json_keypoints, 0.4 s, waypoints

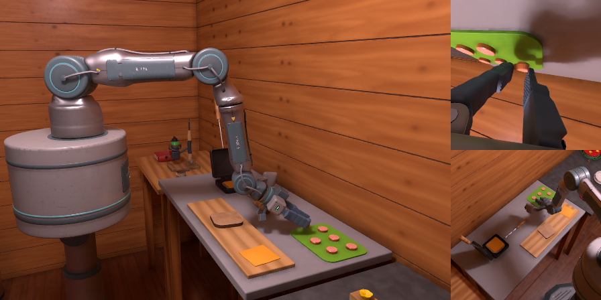R 740 -119 47, 82 -13 -56, 19 98 4, 24. Base. Camera 250 -1153 568, 20 95 -24, 98 -21 0
{"arm": {"points": [641.4, -102.3, 114.1, 735.7, -140.0, 46.5, 744.1, -97.0, 48.4]}, "base": [0.0, 0.0, 0.000]}

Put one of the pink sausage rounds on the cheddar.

{"arm": {"points": [607.1, 12.0, 137.8, 707.9, -1.1, 70.4, 705.1, 42.6, 71.9]}}
